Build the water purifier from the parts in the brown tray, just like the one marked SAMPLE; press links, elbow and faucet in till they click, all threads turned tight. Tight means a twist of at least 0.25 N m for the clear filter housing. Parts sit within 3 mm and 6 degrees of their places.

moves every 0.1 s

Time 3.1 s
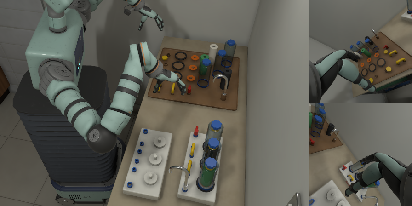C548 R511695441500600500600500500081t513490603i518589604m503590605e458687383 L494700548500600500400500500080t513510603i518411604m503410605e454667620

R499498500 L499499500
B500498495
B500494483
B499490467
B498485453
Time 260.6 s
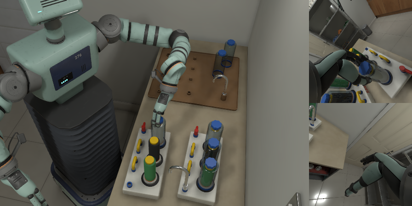C548 R417694338500600500574500433081t513490603i518589604m503590605e345697367 L504722431500600500538500593048t513490605i518426605m503432605e525697522

hold
hold
L495500500i500502500
L492501499500498500500i500503500
L494500499500490500500i500502500
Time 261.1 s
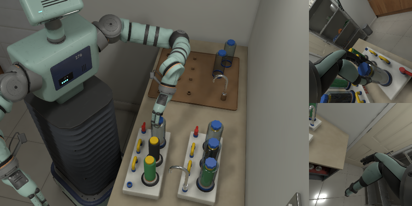C548 R417694338500600500574500433081t513490603i518589604m503590605e345697367 L502723431500600500534500594046t513490605i518431605m503432605e525697521

L498499500500482500500
L500499501499478500500
L500499501499479500500
L499498501500487500500
Li500499500
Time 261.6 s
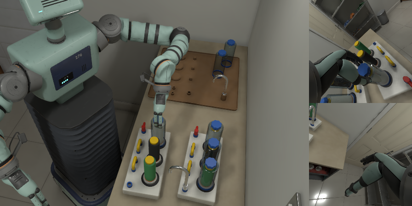C548 R417694338500600500574500433081t513490603i518589604m503590605e345697367 L502723430500600500504500600045t513490605i518432605m503432605e526694522

hold
Lt500497500i500503500m500502500
Lt500495500i500505500m500505500
Li500505500
Lt500495500i500505500m500505500
Lt500496500i500505500m500504500
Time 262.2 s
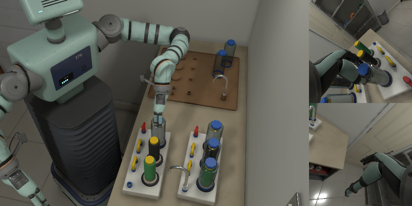C548 R417694338500600500574500433081t513490603i518589604m503590605e345697367 L502723430500600500504500600036t513486605i518437605m503437605e526694522

Lt500501500i499500500m500505500
Lt501484497i499510498m500504499
Lt503467489i499521494m500509497
Lt505455479i500529489m501514494
L500498502500503500500t505457480
L500498501500506500500t505456479i495529488m501517494
L499498501500509500500i488524490
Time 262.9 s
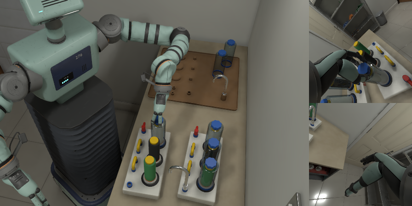C548 R418694338500600500574500433081t513490603i518589604m503590605e345697367 L502723431500600500507500600028t513482604i529444604m504438605e526695522

L499498501500510500500i488524490m500518494
L500498501500510500500
L500499501499509500500t505457478i491527488
L502499501500509500500
L502499501500510500500
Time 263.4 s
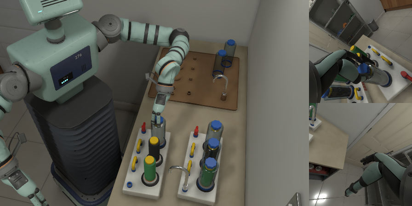C548 R417694338500600500574500433081t513490603i518589604m503590605e345697367 L502723431500600500525500597029t516482604i522440605m501440605e525696522

L502500501500513500500
L501500501500516499500e499508493
L501500501500517499500t499458479i494530487
L501501501500517500500
L501501501500515500500
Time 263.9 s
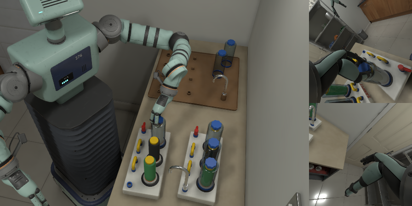C548 R417695338500600500574500433081t513490603i518589604m503590605e345697367 L502723430500600500548500587028t522481604i522439605m501442605e525699519

L501501502500512500500t493459479i495531486
L501501502501507500500
Lt490460480i496532486m504515493
hold
L501501502500501499500t489460480
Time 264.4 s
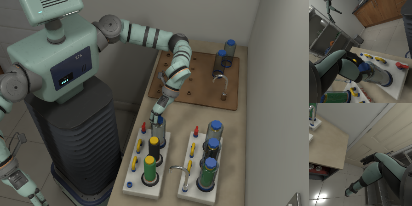C548 R417694338500600500574500433081t513490603i518589604m503590605e345697367 L502723430499600500559500580027t524480604i519438605m500442605e525699517

hold
Lt488460479
L501501501501502500500
L501501501501505500500t486459479m504516492
L502501501500508499500
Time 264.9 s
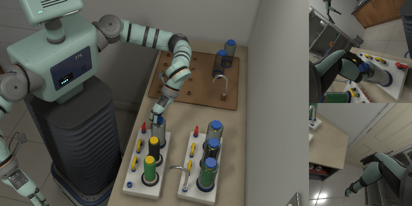C548 R417694338500600500574500433081t513490603i518589604m503590605e345697367 L502723430499600500562500579027t523480604i519438605m500442605e525699517

L502501501500510499500
L502501501500510499500
L502501501500507500500
hold
hold
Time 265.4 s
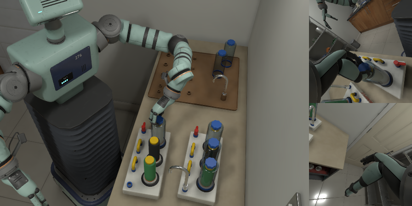C548 R417694338500600500574500433081t513490603i518589604m503590605e345697367 L502723430499600499569501572027t524480604i518438605m500442605e524700515

L500500502501496499500t489466485i499525491m504513494
L498498503501492499500t495489498i499509499m502504499
L498498503500495499500t501500500i499500500m500499500
L499496503t501501500i499499500
L499487503500500500500t500501500i499499500m500499500
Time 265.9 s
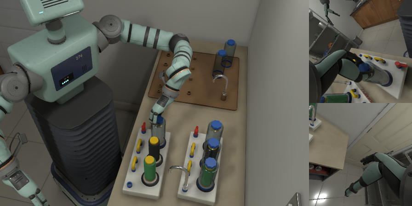C548 R418695338500600500574500433081t513490603i518589604m503590605e345697367 L502723430500600500563500578031t525482604i519436606m500440605e525698517

L500478504500499500500
L505478512500493500500t499504499i500497499m500497499
L511483519500487500500t494510500i500491500m501490500
L516489523500484500500t492512501i500489500m502488500
L517494524500482500500t491508501i500494500m503491500
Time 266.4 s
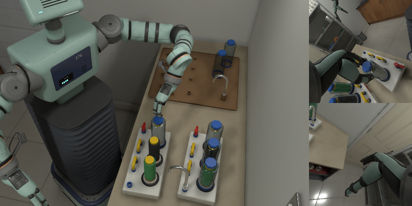C548 R417694338500600500574500433081t513490603i518589604m503590605e345697367 L507714437501600500549500587048t520490604i518428606m501432605e526692526

L516497524500482500500i500499500
L516498524500482500500t496501500
L516498524500482500500i500501500m501500500
L516498524500482500500
L516499524500482500500t499500500
